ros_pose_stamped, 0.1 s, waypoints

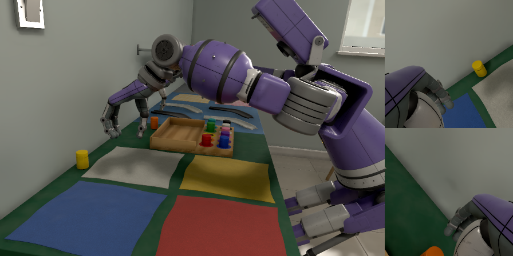R 716 -80 93, 0 0 -100, 90 44 0, 42, tips 15 18 124, 21 76 126, 4 76 125, -13 76 122. L 582 456 163, 0 0 -100, -100 -9 0, 39, tips 15 -20 124, 21 -74 125, 4 -74 125, -12 -75 122. Base. Camera 288 1063 385, 21 -93 -29, -97 -23 6
right_pose: {position: {x: 0.7157, y: -0.0805, z: 0.0934}, orientation: {x: -0.527, y: -0.850, z: 0.003, w: 0.000}}
right_gripper: {position: 0.0423}
right_thumb: {thumb_x: 0.0149, thumb_y: 0.0184, thumb_z: 0.1241}
right_index: {index_x: 0.0212, index_y: 0.0755, index_z: 0.1255}
right_middle: {middle_x: 0.0036, middle_y: 0.0759, middle_z: 0.1253}
right_ring: {ring_x: -0.0125, ring_y: 0.0761, ring_z: 0.1220}
left_pose: {position: {x: 0.5819, y: 0.4562, z: 0.1631}, orientation: {x: 0.739, y: -0.674, z: 0.001, w: 0.000}}
left_gripper: {position: 0.0393}
left_thumb: {thumb_x: 0.0154, thumb_y: -0.0195, thumb_z: 0.1243}
left_index: {index_x: 0.0208, index_y: -0.0739, index_z: 0.1254}
left_middle: {middle_x: 0.0038, middle_y: -0.0738, middle_z: 0.1252}
left_ring: {ring_x: -0.0124, ring_y: -0.0746, ring_z: 0.1221}
base: {forward: 0.0000, left: 0.0000, turn_left: 0.000}

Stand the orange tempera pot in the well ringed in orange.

right_pose: {position: {x: 0.7160, y: -0.0804, z: 0.0817}, orientation: {x: -0.527, y: -0.850, z: 0.001, w: -0.002}}
right_gripper: {position: 0.0425}
right_thumb: {thumb_x: 0.0150, thumb_y: 0.0181, thumb_z: 0.1241}
right_index: {index_x: 0.0212, index_y: 0.0747, index_z: 0.1255}
right_middle: {middle_x: 0.0037, middle_y: 0.0751, middle_z: 0.1252}
right_ring: {ring_x: -0.0125, ring_y: 0.0753, ring_z: 0.1219}
left_pose: {position: {x: 0.5818, y: 0.4564, z: 0.1627}, orientation: {x: 0.742, y: -0.670, z: -0.001, w: -0.001}}
left_gripper: {position: 0.0389}
left_thumb: {thumb_x: 0.0155, thumb_y: -0.0193, thumb_z: 0.1243}
left_index: {index_x: 0.0217, index_y: -0.0730, index_z: 0.1254}
left_middle: {middle_x: 0.0039, middle_y: -0.0732, middle_z: 0.1251}
left_ring: {ring_x: -0.0123, ring_y: -0.0747, ring_z: 0.1220}
base: {forward: 0.0000, left: 0.0001, turn_left: 0.000}
